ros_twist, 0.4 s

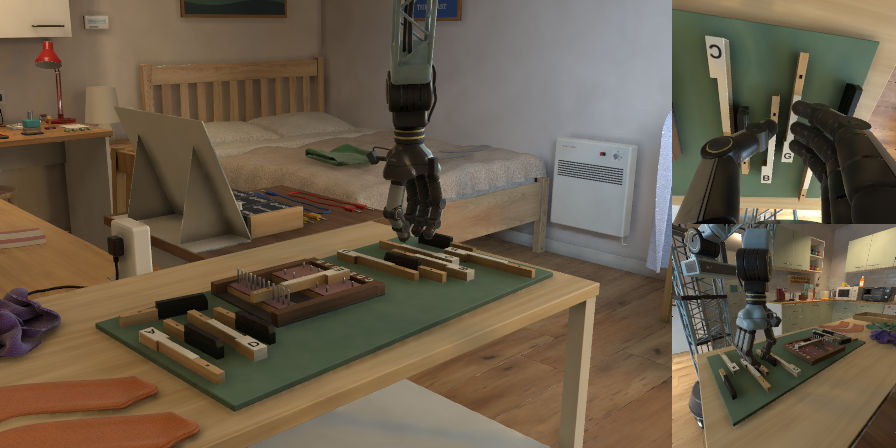R 703 -232 76, -1 -5 -100, -25 -97 5, 16, tips 0 -21 176, 30 19 178, 0 19 178, -30 19 178. Camera 144 1132 473, 46 -85 -26, -88 -47 0

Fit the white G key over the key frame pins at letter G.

twist: {linear: {x: -0.007, y: -0.032, z: -0.012}, angular: {x: 0.01, y: 0.00, z: -0.15}}
gripper: {position: 0.016}
thumb: {thumb_x: 0.000, thumb_y: 0.000, thumb_z: 0.000}
index: {index_x: 0.000, index_y: 0.000, index_z: 0.000}
middle: {middle_x: 0.000, middle_y: 0.000, middle_z: 0.000}
ring: {ring_x: 0.000, ring_y: 0.000, ring_z: 0.000}
